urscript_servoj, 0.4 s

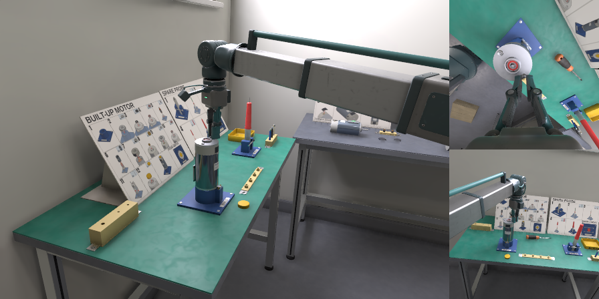R joints 25 95 184 184 0 -95 105, 799 -345 211, 0 0 -100, 77 -64 0, 8. Torso joints 651. Base. Camera 452 498 500, 33 -88 -35, -93 -35 2
servoj([0.4298, 1.6647, 0.184, 0.184, -0.0037, -1.6654, 1.8296])
rq_move(234)
set_torso([0.651])
set_base([0.000, 0.000, 0.0000])

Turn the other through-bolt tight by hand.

servoj([0.4281, 1.6643, 0.188, 0.188, -0.0020, -1.6638, 1.0449])
rq_move(223)
set_base([0.000, 0.000, 0.0001])
